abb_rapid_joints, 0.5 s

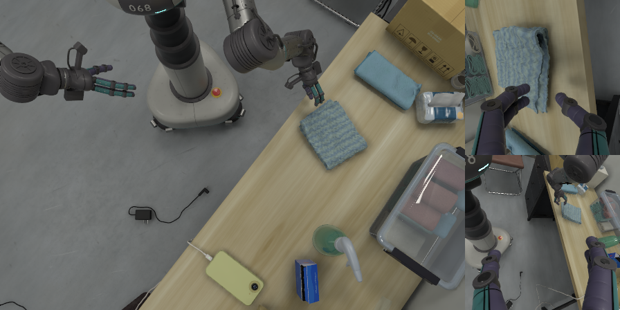R joints 144 40 44 105 -5 -58 -22, 294 -60 1084, -15 73 -66, 72 54 43, 83, tips 0 -50 96, 8 49 97, -8 49 97. L joints 95 1 -41 118 -19 67 49, 298 387 794, 63 28 -72, -66 -29 -69, 26, tips 0 19 96, 8 -18 97, -8 -18 97. Torso joints 300. Camera 578 147 1755, -16 0 -99, 12 99 -2
T_ROB_R: MoveAbsJ [144.4,40.1,44.4,105.1,-5.0,-57.8,-21.9], vmax, fine, tool0;
T_ROB_R: g_MoveTo 83.2;
T_ROB_R: Set_thumb [0.0,-49.8,96.1];
T_ROB_R: Set_index [7.6,49.0,96.9];
T_ROB_R: Set_middle [-7.6,49.0,96.9];
T_ROB_L: MoveAbsJ [94.7,1.0,-40.7,118.3,-19.1,66.7,48.9], vmax, fine, tool0;
T_ROB_L: g_MoveTo 25.9;
T_ROB_L: Set_thumb [0.0,19.1,96.3];
T_ROB_L: Set_index [7.6,-18.1,97.1];
T_ROB_L: Set_middle [-7.6,-18.1,97.1];
Set_torso [300.4];

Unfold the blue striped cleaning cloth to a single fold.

T_ROB_R: MoveAbsJ [144.3,40.0,44.5,105.0,-4.9,-57.8,-21.9], vmax, fine, tool0;
T_ROB_L: MoveAbsJ [92.4,1.5,-38.4,108.1,-21.2,56.1,52.0], vmax, fine, tool0;
T_ROB_L: g_MoveTo 25.5;
T_ROB_L: Set_thumb [0.0,18.8,96.5];
T_ROB_L: Set_index [7.6,-17.9,97.1];
T_ROB_L: Set_middle [-7.6,-17.9,97.1];
